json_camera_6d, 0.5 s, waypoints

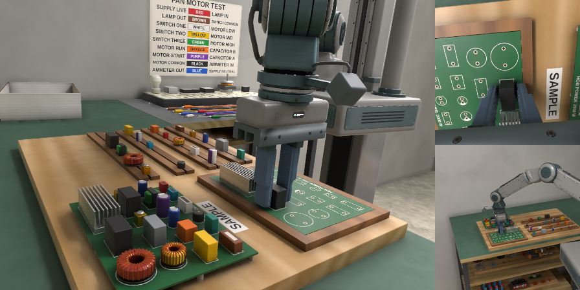R 72 61 431, -7 96 27, -82 10 -56, 25. Camera 216, 6 -96 -26
{"arm": {"position": [0.072, 0.061, 0.431], "rotation": [0.562, 0.262, -0.785, -0.825, 0.103, -0.556], "gripper": 0.025}}

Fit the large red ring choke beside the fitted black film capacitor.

{"arm": {"position": [0.070, 0.027, 0.424], "rotation": [0.563, 0.260, -0.784, -0.824, 0.105, -0.557], "gripper": 0.025}}
